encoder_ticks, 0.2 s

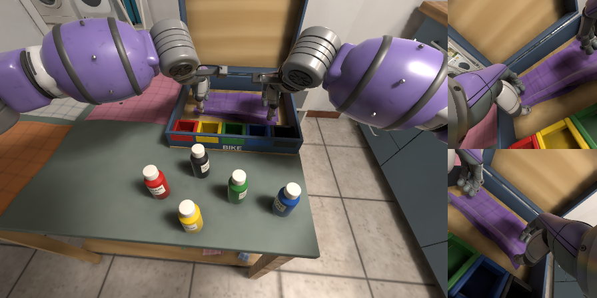R joints 109 35 -78 100 46 -75 60, 608 -79 49, 2 0 -100, 99 11 2, 38, tips 15 20 124, 21 73 125, 4 74 125, -13 74 121. L joints 115 37 -86 99 48 -73 67, 620 104 49, 2 0 -100, -100 0 -2, 38, tips 15 -20 124, 21 -74 125, 4 -74 125, -13 -74 122. Torso joints 320. Base. Head 5 52. Camera 190 7 393, 61 5 -79, 9 -100 0
3287,2449,1155,3190,2573,1197,2733,38,15,20,124,21,73,125,4,74,125,-13,74,121,3354,2470,1071,3170,2598,1220,2809,38,15,-20,124,21,-74,125,4,-74,125,-13,-74,122,320,0,0,2048,2105,2639

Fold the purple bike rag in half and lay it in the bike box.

3281,2451,1134,3185,2562,1219,2744,39,15,20,124,21,74,125,4,74,125,-13,74,121,3337,2468,1065,3164,2581,1233,2815,38,15,-20,124,21,-74,125,4,-74,125,-13,-74,122,320,0,0,2048,2106,2639
